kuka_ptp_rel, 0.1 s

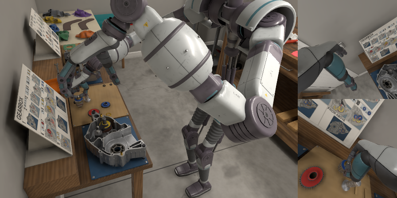R joints 52 43 -57 89 30 -57 45, 779 -264 72, 6 -2 -100, 100 0 6, 2, tips 25 42 133, 27 73 135, 9 56 78. L joints 75 46 -36 101 54 -100 33, 730 302 521, 0 0 -100, -100 0 0, 119, tips 22 14 152, 30 -130 154, 6 -130 154. Torso joints 568. Base. Camera 773 870 895, -29 -74 -61, -94 35 3

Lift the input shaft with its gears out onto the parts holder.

R: GRIP(2.4)
R: SET_thumb({thumb_x -0.1, thumb_y -2.0, thumb_z -0.1})
R: SET_index({index_x 0.0, index_y 2.1, index_z -0.1})
